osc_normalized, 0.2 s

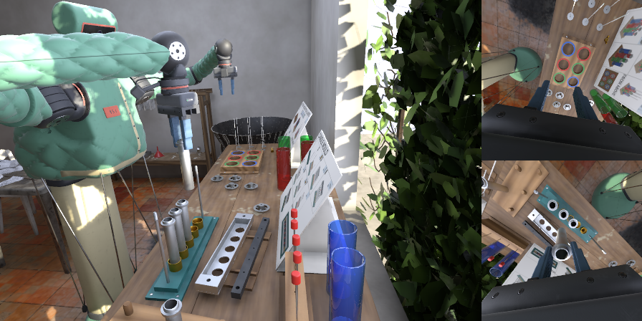R 611 -356 334, 0 -1 -100, -86 50 -1, 34. L 465 433 373, 0 0 -100, 99 17 0, 46. Camera 946 -962 510, -28 90 -32, 96 27 -7

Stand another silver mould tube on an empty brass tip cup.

[-0.162, 0.231, -0.065, 0.000, 0.000, 0.000, 0.58, 0.000, 0.000, 0.000, 0.000, 0.000, 0.000, 0.16]
